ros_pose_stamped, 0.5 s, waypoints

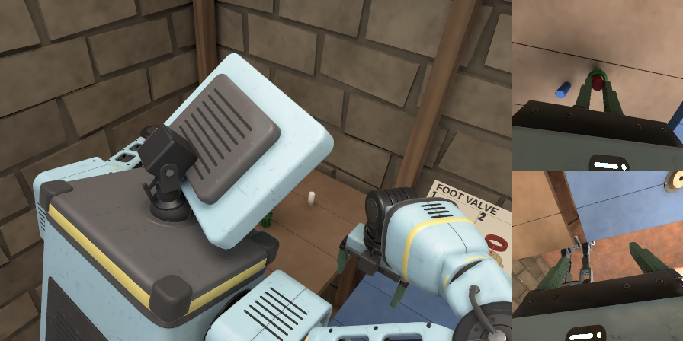R 321 -289 307, 0 0 -100, 0 -100 0, 110. L 540 146 89, 15 0 -99, -1 -100 0, 21. Base. Camera -197 -418 969, 60 50 -62, 65 -76 2
right_pose: {position: {x: 0.3209, y: -0.2891, z: 0.3069}, orientation: {x: 1.000, y: 0.000, z: 0.000, w: 0.000}}
right_gripper: {position: 0.1100}
left_pose: {position: {x: 0.5401, y: 0.1464, z: 0.0894}, orientation: {x: 0.997, y: -0.006, z: 0.075, w: 0.001}}
left_gripper: {position: 0.0207}
base: {forward: 0.0000, left: 0.0000, turn_left: 0.000}

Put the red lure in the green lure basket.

left_pose: {position: {x: 0.5402, y: 0.1461, z: 0.0774}, orientation: {x: 0.997, y: -0.006, z: 0.076, w: 0.003}}
left_gripper: {position: 0.0457}
base: {forward: -0.0001, left: 0.0000, turn_left: 0.000}
